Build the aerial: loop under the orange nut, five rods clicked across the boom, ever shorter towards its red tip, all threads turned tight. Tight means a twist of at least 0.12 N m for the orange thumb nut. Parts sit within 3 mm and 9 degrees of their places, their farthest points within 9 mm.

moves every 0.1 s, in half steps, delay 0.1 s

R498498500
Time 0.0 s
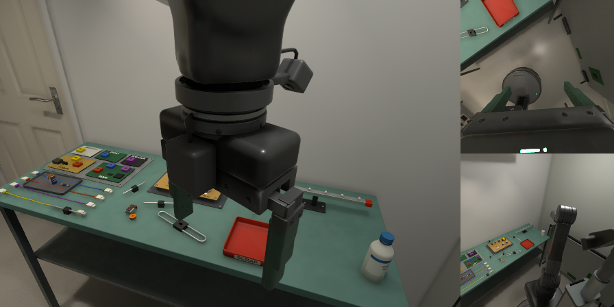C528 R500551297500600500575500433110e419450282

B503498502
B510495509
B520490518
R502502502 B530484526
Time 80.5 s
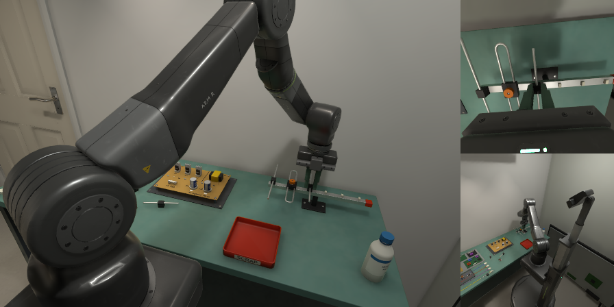C528 R567621421500600500596500471015e513497384

R498534498
hold
hold
R498514498
R498498498
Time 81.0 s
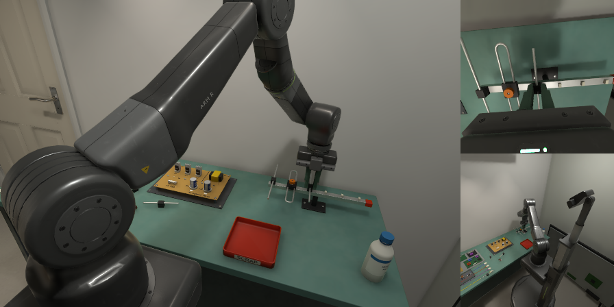C528 R567621421500600500596500471015e513498384

R498494498
hold
R498492498
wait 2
R498492498500500500520
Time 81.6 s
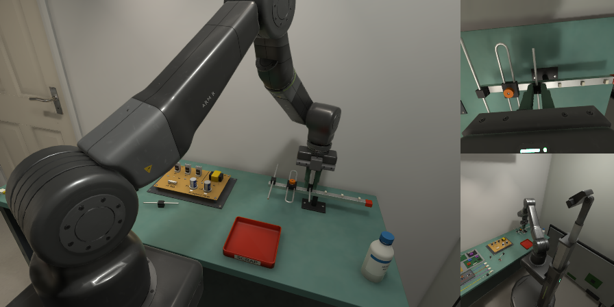C528 R567621421500600500596500471015e513497384

hold
hold
hold
hold
hold
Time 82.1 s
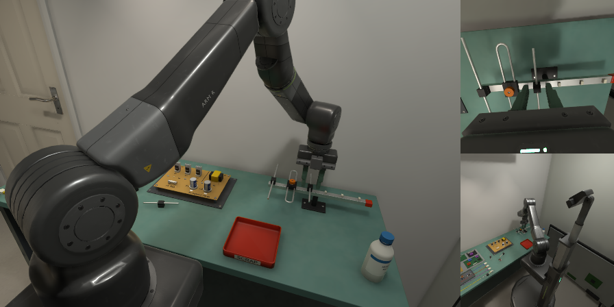C528 R567620421500600500596500471035e512496384

R498502500
hold
hold
hold
R496484498
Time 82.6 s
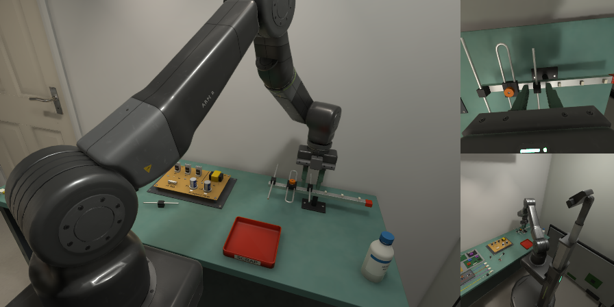C528 R567620421500600500596500471035e512496384

R490468499
R468462496500496500500
R442464493500492500500
R415468491500484500500
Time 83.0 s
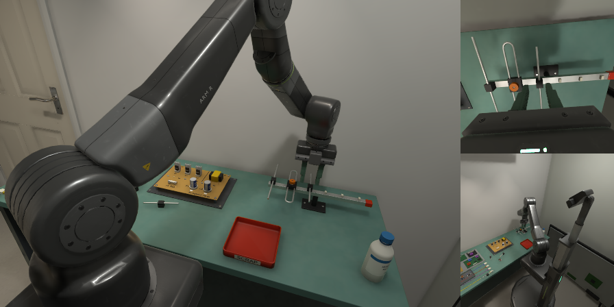C528 R564615421500600500596500472035e510492382

R399474490500478500500
R393480488500474500500
R391484488500472500500
R389488488500472502500
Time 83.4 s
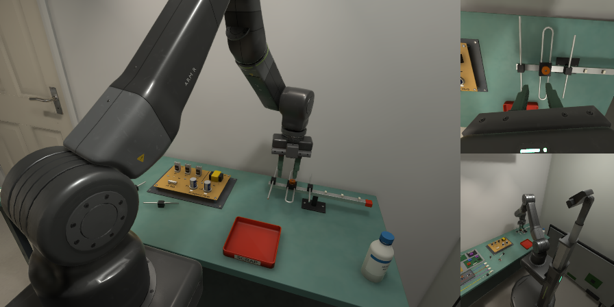C528 R543610419500600500599500487035e497480380

R389490488500474502500
R391494488500474500500
R389496488500472500500
R389498488500472502500
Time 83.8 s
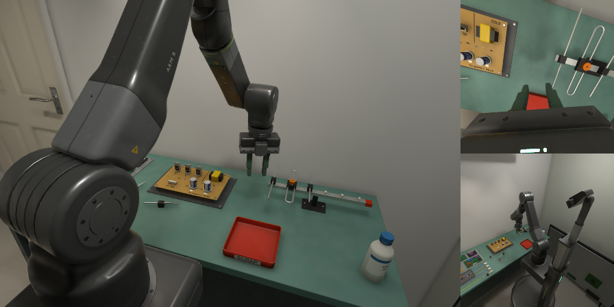C528 R519608417500600500600500508035e483472379

R391498488500472502500
R391500486500472500500
R391502488500474500500
R391502488500474502500
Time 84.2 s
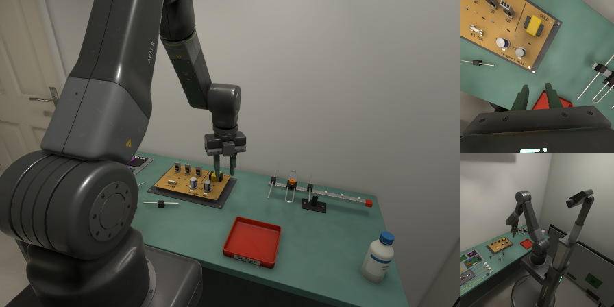C528 R495608414500600500595500530035e469468378

R391502488500472502500
R391502488500472502500
R391504488500474502500
R391506486500474500500
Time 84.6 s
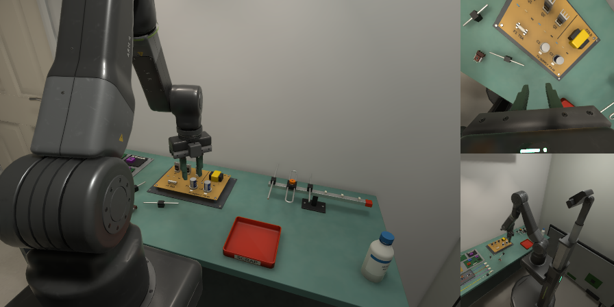C528 R471608412500600500587500549035e454466378

R391508486500472500500
R391508488500472502500
R391510488500474502500
R391512488500474502500
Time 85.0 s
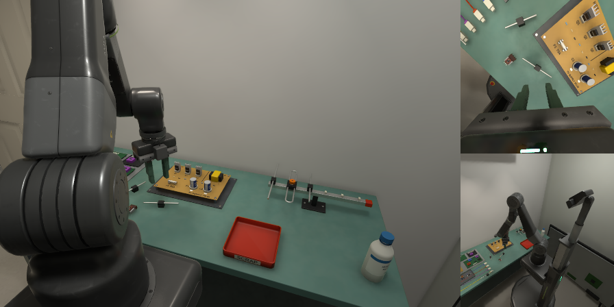C528 R447610410501600500575500566035e438466376

R393512488500472502500
R393514490500472502500
R393516490500472502500
R393518490500474502500
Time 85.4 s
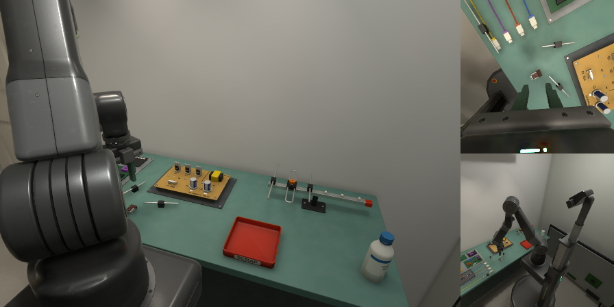C528 R423613407500600500560500580035e422468374

R393520488500474502500
R395524488500472500500
R399528490500474500500
R407532491500478502500
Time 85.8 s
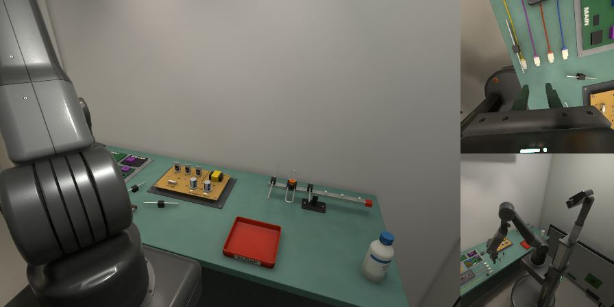C528 R399618405501600500541500591035e406473371

R421534491500482502500
R442536493500490502500
R460536494500496502500
R478532497
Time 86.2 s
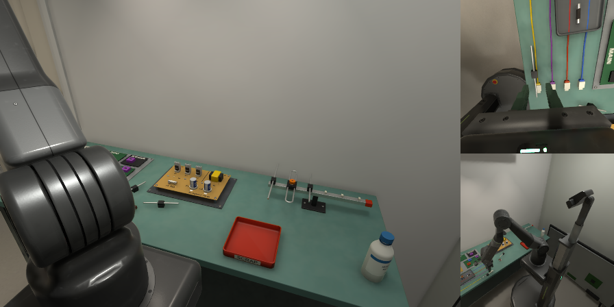C528 R381626404500600500529500596035e393481370

R490526499
hold
R502502500
hold
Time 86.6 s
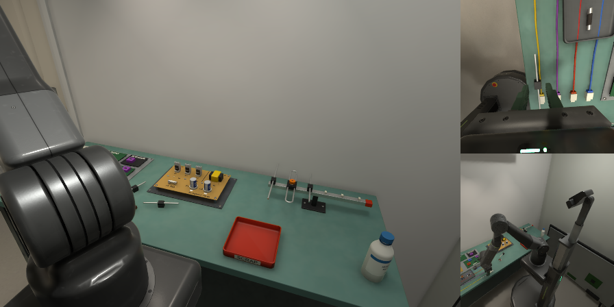C528 R378631403500600500529500596035e389486371

hold
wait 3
R504500500
hold
hold
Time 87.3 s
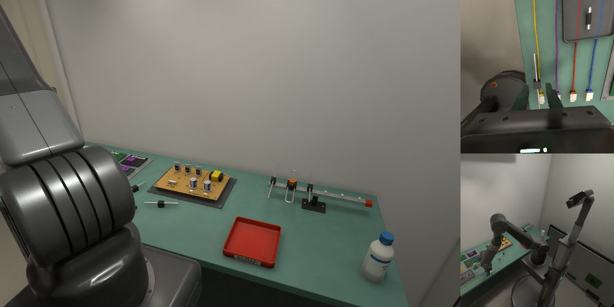C528 R378632403500600500529500596035e389486372

hold
R502506498
R502514498500498500500
R500518500
R500518500
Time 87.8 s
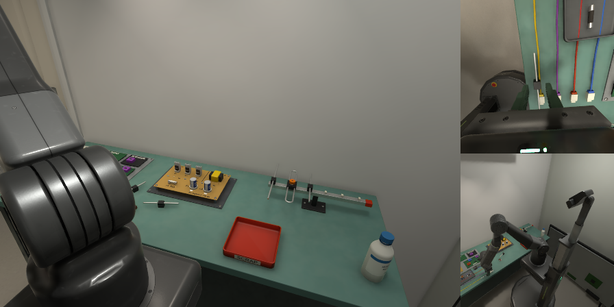C528 R378633403500600500528500596035e388488372

R502514500
R502510500
hold
hold
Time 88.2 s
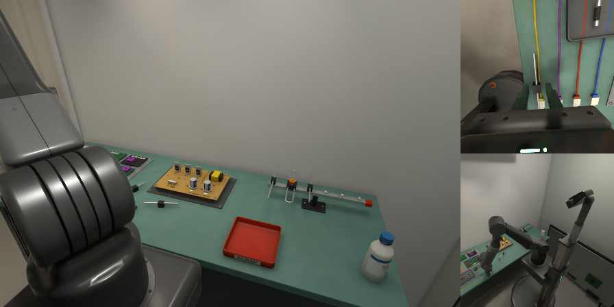C528 R378637403500600500528500596035e387491374

R500498498500500500466
hold
hold
hold
hold
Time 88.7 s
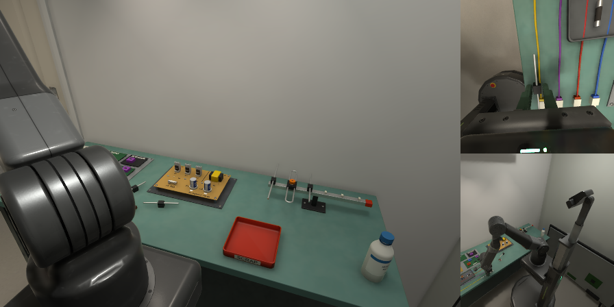C528 R378637403500600500528500596015e387491374

hold
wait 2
R504484500
R508466500
R524452501500504500500
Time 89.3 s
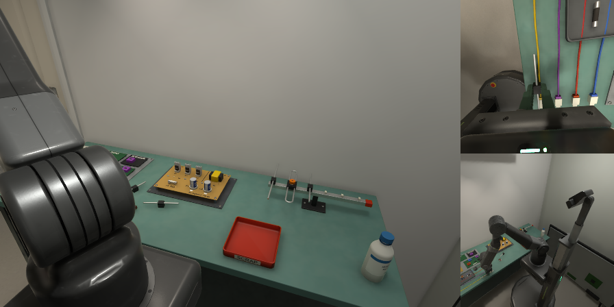C528 R379635404500600500528500596015e387490373

R544446501500508500500
R570448504500514500500
R593452507500522500500
R603460506500526500500
